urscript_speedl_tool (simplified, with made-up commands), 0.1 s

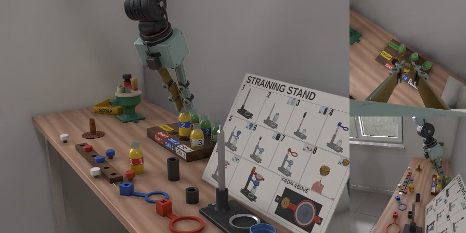R 7 410 1528, 26 90 35, 80 0 -60, 21. Base. Camera 554, -1 28 96, 100 5 0

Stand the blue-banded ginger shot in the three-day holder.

speedl(in_tool([-0.009, -0.002, 0.041, 0.00, 0.00, 0.00]), a=5)
rq_move(255)
set_base([0.000, 0.000, 0.00])
